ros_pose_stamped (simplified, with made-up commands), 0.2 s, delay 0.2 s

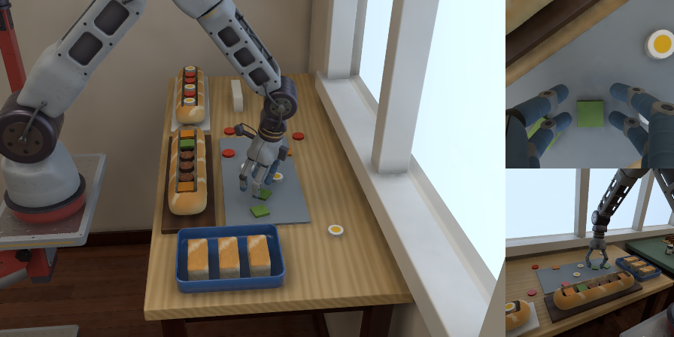R 760 59 41, -20 13 -97, 54 84 1, 46, tips 18 -31 147, 18 31 147, -18 30 147, -18 -30 146. Base. Camera 651 -1032 779, 8 84 -54, 100 -9 0
pose: {position: {x: 0.7598, y: 0.0593, z: 0.0410}, orientation: {x: -0.279, y: -0.953, z: -0.036, w: 0.113}}
gripper: {position: 0.0455}
thumb: {thumb_x: 0.0184, thumb_y: -0.0308, thumb_z: 0.1467}
index: {index_x: 0.0184, index_y: 0.0307, index_z: 0.1467}
middle: {middle_x: -0.0184, middle_y: 0.0303, middle_z: 0.1465}
ring: {ring_x: -0.0184, ring_y: -0.0302, ring_z: 0.1465}
base: {forward: 0.0000, left: 0.0000, turn_left: 0.000}

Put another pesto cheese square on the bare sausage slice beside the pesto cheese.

pose: {position: {x: 0.7600, y: 0.0593, z: 0.0302}, orientation: {x: -0.279, y: -0.953, z: -0.036, w: 0.113}}
gripper: {position: 0.0463}
thumb: {thumb_x: 0.0184, thumb_y: -0.0313, thumb_z: 0.1466}
index: {index_x: 0.0184, index_y: 0.0315, index_z: 0.1467}
